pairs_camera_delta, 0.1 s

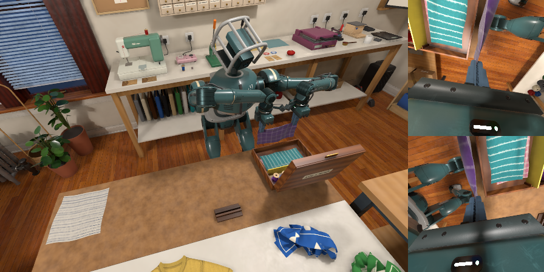R 308 -35 1027, 6 72 69, 24 66 -71, 2. L 493 -75 1045, 8 72 69, -23 -66 71, 2. Base. Camera 864, -6 -72 -69

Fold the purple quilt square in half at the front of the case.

R: position x=-2 y=+11 z=+7 rotation rx=+0.0 ry=-0.1 rz=+0.0 grip=+3 | L: position x=-1 y=+11 z=+10 grip=+3 | base forward=+0 left=+0 turn_left=+0.0
